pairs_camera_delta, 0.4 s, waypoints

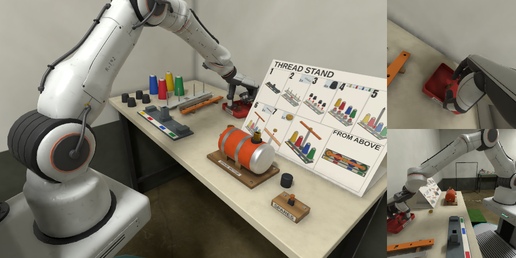R 220 -101 1072, 10 86 50, 86 -33 39, 22, tips 24 36 155, 24 97 157, 9 62 105, -14 57 91, -30 56 82. Base. Camera 431, -1 -89 -46

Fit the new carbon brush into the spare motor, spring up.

position x=-1 y=-5 z=-3 grip=+1 thumb thumb_x=+0 thumb_y=+0 thumb_z=+0 index index_x=+0 index_y=+0 index_z=+0 middle middle_x=+0 middle_y=+0 middle_z=+0 ring ring_x=+0 ring_y=+0 ring_z=+2 little little_x=+1 little_y=-1 little_z=+2 | base forward=+0 left=+0 turn_left=+0.0
